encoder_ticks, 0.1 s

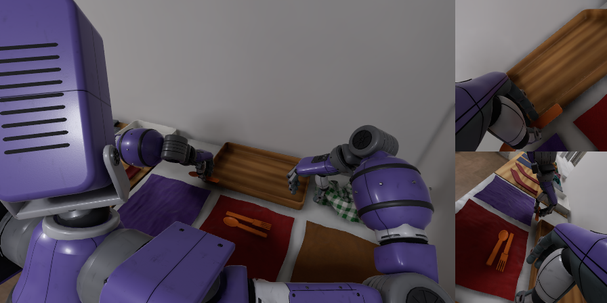R joints 97 69 -46 94 114 -91 -54, 475 -308 974, 0 0 -100, 17 99 0, 45, tips 15 17 124, 21 76 126, 4 77 125, -12 77 122. L joints 106 33 -79 117 41 -88 75, 524 36 874, 3 0 -100, -100 9 -3, 11, tips 15 -34 124, 21 -60 125, 4 -59 125, -13 -54 121. Torso joints 343. Base. Camera -10 -309 1468, 71 34 -61, 41 -91 -3
3155,2834,1526,3113,3342,1017,1430,45,15,17,124,21,76,126,4,77,125,-12,77,122,3251,2426,1147,3384,2512,1047,2899,11,15,-34,124,21,-60,125,4,-59,125,-13,-54,121,343,0,0,2048

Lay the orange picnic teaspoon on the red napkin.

3153,2835,1526,3113,3342,1018,1429,45,15,16,125,21,77,126,4,77,125,-12,78,122,3259,2351,1126,3380,2503,1004,2949,0,14,-48,119,20,-52,123,4,-54,123,-12,-54,121,343,0,0,2048
